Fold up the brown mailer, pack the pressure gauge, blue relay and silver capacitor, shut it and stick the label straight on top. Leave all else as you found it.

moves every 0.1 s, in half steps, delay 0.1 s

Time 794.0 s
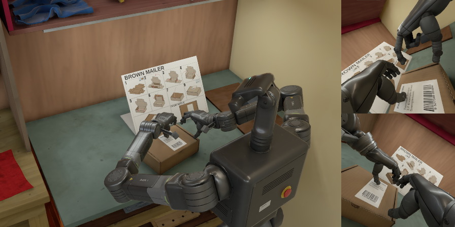C536 R529774605464591521439460568072t515502624i523590625m506590625r490540566l478539559e633731605 L507781610518588543465547419052t514487624i521420625m504420625r488419622l472417609e465753496

R500498500 L525488471
L540490453
L535504456
R501498496500500500500 L518516478
L505514493
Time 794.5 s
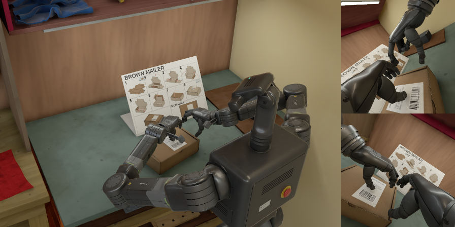C536 R529774606464592519438462569073t515503624i523590625m506591625r490540566l478539559e636729605 L513781603518588543465547419052t515487625i521420625m504420625r488419622l472417609e464756492

L500502497
L495476494
L486448485t501504500i500497500m500497500r500497500l500497500
L473428462t500509500i500492500m500492500r500492500l500492500
L464434440t500510500i500490500m500490500r500490500l500491499
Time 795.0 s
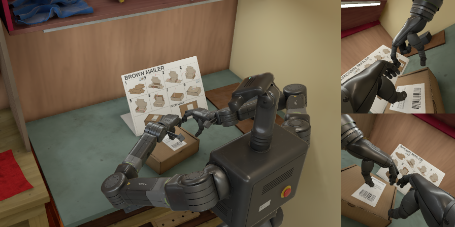C536 R529774606464592518438462569073t515503624i523590625m506591625r490540566l478539559e636729605 L511775601518588543465547419054t515488625i521418626m504418625r488418622l472415609e463755491

L471458451
hold
R501498498 L499498494
hold
hold
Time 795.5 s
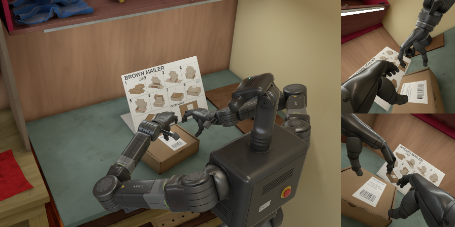C536 R529774606465592518438462569073t515503624i523590625m506591625r490540566l478539559e636729605 L507768594518588543465547419072t515497625i521410626m504410625r488409622l472408608e458751484

hold
hold
R499498494 L498496496
R498498496
hold
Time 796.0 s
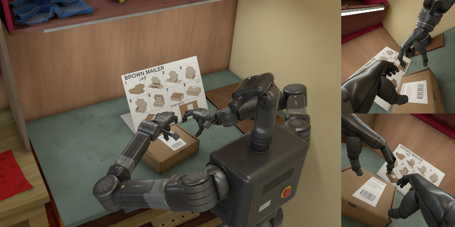C536 R529774605464592518438462569073t515503624i523590625m506591625r490540566l478539559e636729605 L507768594518588543465547419072t515497625i521410626m504409625r488409622l472408608e457751483

L500498497
hold
hold
R513484506t500495500i500505500m500505500 L488488479t500506500i500494500m500494500r500494500l500495498e487486481
R526472516t500490500i500511500m500511500 L473476459t500512499i500488500m500488500r500488500l500492496
R536460522t500486499i500511500m500515500 L460466443t500514498i500489499m500485500r500485500l501492496
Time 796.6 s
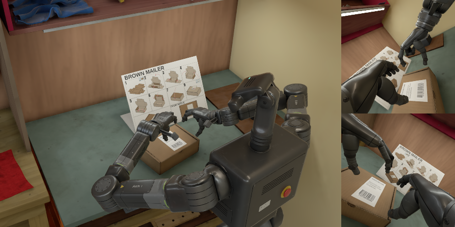C536 R530772607464592518438462569078t515500624i523593625m506593626r490540566l478539559e637729605 L505767591518588543465547419079t515500625i521406626m504406625r488406622l472405607e457750482

R540456523 L457464433i500492499m500490500l500493496
R540454526i500505499 L453462431i500496499l499493497
R540456526 L454462434l499494497
R538460526 L458466441
R533464523 L464472450
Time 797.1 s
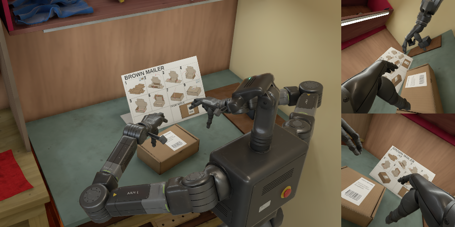C536 R540762613464592518438462569096t515488623i524606624m506606626r490540566l478539559e650723601 L494759576518588543465547419096t515512623i521395624m504394625r488393622l472396603e450743466

R521478512 L480482469
R508490503 L492492487
hold
hold
hold
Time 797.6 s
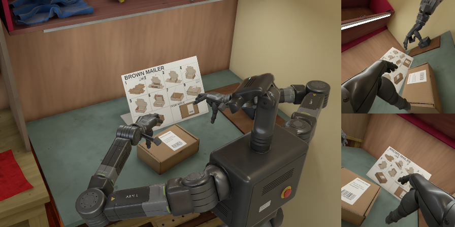C536 R544759615464592518438462569096t515488623i524606624m506606626r490540566l478539559e655721598 L490756571518588543465547419096t515512623i521394624m504394625r488393622l472395602e449740458

L501498498
hold
R500500500
hold
hold
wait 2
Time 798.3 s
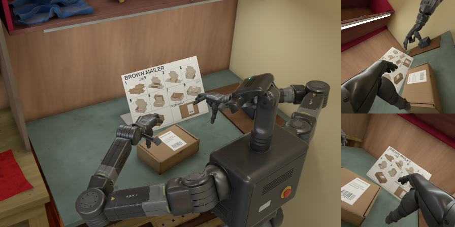C536 R543759616464592518438462569096t515488623i524606624m506606626r490540566l478539559e655721598 L490756571518588543465547419096t515512623i521394624m504394625r488393622l472395602e449740458

R501498498
hold
hold
hold
hold
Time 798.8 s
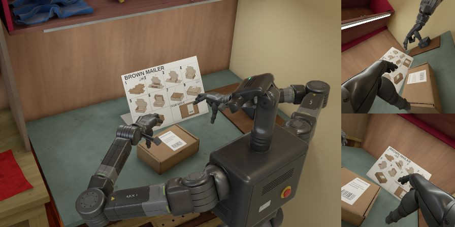C536 R543759616464592518438462569096t515488623i524606624m506606626r490540566l478539559e655721598 L490756571518588543465547419096t515512623i521394624m504394625r488393622l472395602e449740458

hold
hold
hold
hold
hold
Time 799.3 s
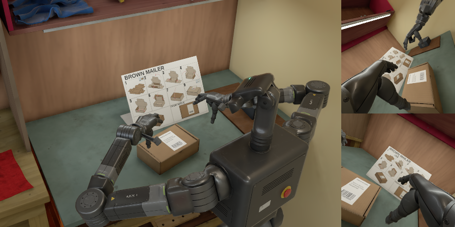C536 R543759616464592518438462569096t515488623i524606624m506606626r490540566l478539559e655721598 L490756571518588543465547419096t515512623i521394624m504394625r488393622l472395602e449740458

done
